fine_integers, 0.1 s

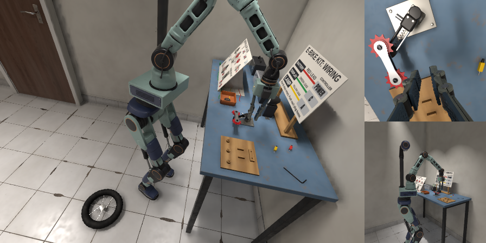R 507 94 129, 3 -3 -100, 96 29 2, 20. Base. Camera 494 -709 662, -31 68 -66, 86 50 11
50661,9375,12866,18534,24881,-99,2006,0,0,0

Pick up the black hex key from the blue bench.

53270,8013,12848,12322,28349,-163,2006,-6,5,1
